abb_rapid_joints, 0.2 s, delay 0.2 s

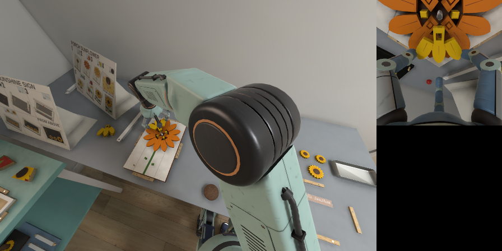R joints -55 34 77 -17 48 -44, 373 518 65, 18 17 -97, -30 95 11, 87, tips 0 -56 147, 47 28 146, -37 21 146. Torso joints 117. Base. Camera 58 233 574, 53 18 -83, 32 -95 0
MoveAbsJ [-55.5,33.9,77.4,-16.9,48.4,-43.6], vmax, fine, tool0;
g_MoveTo 86.5;
Set_thumb [0.0,-56.4,146.6];
Set_index [47.1,27.7,146.5];
Set_middle [-37.0,21.2,145.9];
Set_torso [117.1];
Set_base [0.0,0.0,0.0];

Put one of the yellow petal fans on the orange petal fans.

MoveAbsJ [-55.3,34.6,78.0,-17.3,47.2,-43.0], vmax, fine, tool0;
g_MoveTo 71.1;
Set_thumb [0.0,-49.9,146.7];
Set_index [41.1,19.3,146.3];
Set_middle [-36.9,21.1,145.8];
